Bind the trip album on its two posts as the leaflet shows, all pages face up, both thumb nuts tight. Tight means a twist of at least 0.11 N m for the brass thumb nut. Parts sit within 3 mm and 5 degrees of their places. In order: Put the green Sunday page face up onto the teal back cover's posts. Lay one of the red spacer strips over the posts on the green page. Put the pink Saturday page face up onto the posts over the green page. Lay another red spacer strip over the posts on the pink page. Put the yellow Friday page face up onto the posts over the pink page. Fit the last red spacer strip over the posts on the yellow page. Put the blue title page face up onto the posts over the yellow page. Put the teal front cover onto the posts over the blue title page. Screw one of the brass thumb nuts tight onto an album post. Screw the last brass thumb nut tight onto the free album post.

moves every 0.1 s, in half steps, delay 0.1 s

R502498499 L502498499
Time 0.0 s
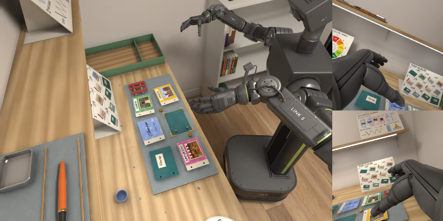C550 R521661522465546418407472524081t513490603i518589604m503590605r489590602l476588586e620691559 L520634379433541561570508571081t513510603i518411604m503411605r489410602l476412586e610637311

Rt500499500i500502500
Rt500493497i500508496m500505498r500502499
Rt499487493i500514492m500512493r500508496l499504497 L503500500
Rt500483488i500519487m500517488r500515490l499509493
Rt499486489r500516489l498515486
Rt499491492i500510491m500510492l499513488
Rt501496496r500508494
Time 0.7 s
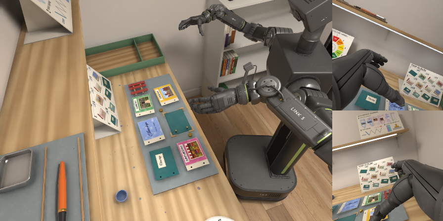C550 R521661522465546418407472524081t512473593i518606594m503605595r489603594l476594581e620690559 L520634379433541561570508571081t513510603i518411604m503411605r489410602l476412586e610637311

Rt501498498i500502498
Ri500498501m500500501r500500499l499503497
Rt500504504i500493505m500495504r500494504l501498502 L508498477
Rr500495504 L514496448
Ri500495504m500494504r500496504 L522496417e424736498
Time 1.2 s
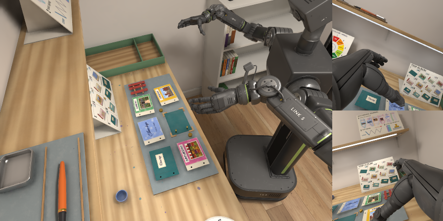C550 R521661522465546418407472524081t513469590i518608592m503609593r489608589l475602573e620690559 L520634378433541561570508571081t513510603i518411604m503411605r489410602l476412586e610639310

Rt500503502i500497502r500497503l500499501 L524502394e440724519
R502500499t500503502m500498502 L527508374e492664526
Rt500503502 L533506365e533608518
Ri500498501m500499500 L536502362e548570512
Rt500511506i500492504m500495502 L536500362e558544505
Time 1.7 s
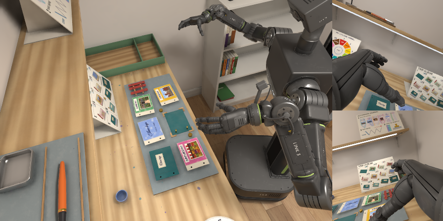C550 R521661522465546418407472524081t513475595i518602596m503603597r489603594l476600576e620691559 L525634356433541562570508571081t513510603i518411604m503410605r489410602l476412586e603679312

Rt500502501i500499500m500499500 L531500376e557522500
Rt500510505i500496502m500497501 L525500398e555506497
Rt500495497i500505498m500503499 L518500430e539498496
hold
L505498486
